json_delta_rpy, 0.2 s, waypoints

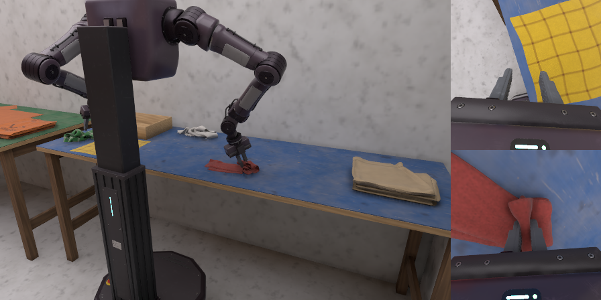R 331 -317 27, 27 -24 -93, 70 -62 36, 13. L 129 421 156, 8 46 -88, 94 -32 -8, 43. Base. Camera -869 -831 576, 84 43 -35, 45 -89 0

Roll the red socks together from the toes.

{"right": {"position": {"x": 2.3, "y": -1.7, "z": 6.1}, "rotation": {"roll": 1.4, "pitch": 1.3, "yaw": 0.0}, "grip": 0.08}, "left": {"rotation": {"roll": -0.3, "pitch": -0.2, "yaw": -0.7}}, "base": {"forward": 0.8, "left": -0.7, "turn_left": 0.1}}
